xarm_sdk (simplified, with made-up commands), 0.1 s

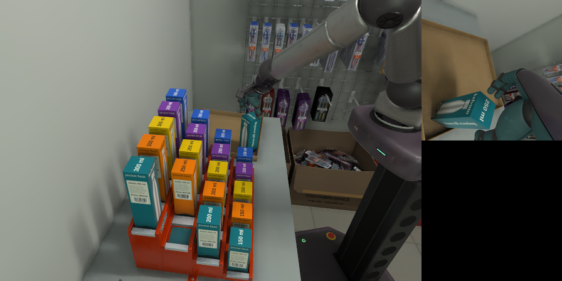R 412 -268 198, -24 -10 -97, 36 -93 1, 61, tips 15 9 125, 23 84 126, 6 85 126, -10 40 66, -22 39 59. Base. Camera 731 596 721, -16 -80 -59, -98 18 1
arm.set_servo_cartesian([411.5, -267.6, 197.6, 179.5, 15.0, 20.7])
arm.set_gripper_position(539)
arm.move_thumb(14.9, 8.8, 124.6)
arm.move_index(23.4, 84.5, 125.6)
arm.move_middle(6.1, 84.8, 125.6)
arm.move_ring(-9.8, 40.1, 65.8)
arm.move_little(-21.6, 39.0, 59.1)
base.move(0.0, 0.0, 0.0)

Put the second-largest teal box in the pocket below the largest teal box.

arm.set_servo_cartesian([404.1, -284.5, 192.2, 180.0, 16.1, 23.4])
arm.set_gripper_position(543)
arm.move_thumb(14.8, 8.9, 124.6)
arm.move_index(23.4, 85.2, 125.6)
arm.move_middle(6.1, 85.3, 125.6)
arm.move_ring(-9.8, 40.1, 65.5)
arm.move_little(-21.1, 39.2, 58.8)
